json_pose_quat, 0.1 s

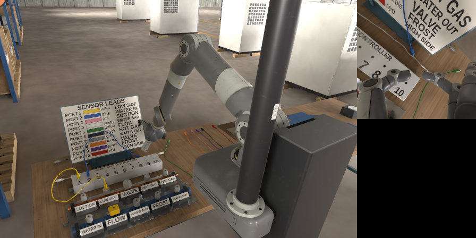R 741 49 120, 46 7 -88, 55 -81 22, 25, tips 0 -25 158, 30 123 159, 0 23 160, -30 124 157. Base. Camera -364 541 898, 76 -47 -45, -51 -86 3
{"arm": {"position": [0.741, 0.049, 0.120], "rotation": [0.042, 0.920, 0.309, 0.237], "gripper": 0.025, "thumb": [0.000, -0.025, 0.158], "index": [0.030, 0.123, 0.159], "middle": [0.000, 0.023, 0.160], "ring": [-0.030, 0.124, 0.157]}, "base": [0.000, 0.000, 0.000]}

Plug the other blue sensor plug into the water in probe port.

{"arm": {"position": [0.743, 0.068, 0.113], "rotation": [0.075, 0.935, 0.251, 0.238], "index": [0.030, 0.126, 0.157], "middle": [0.000, 0.024, 0.160], "ring": [-0.030, 0.125, 0.156]}}
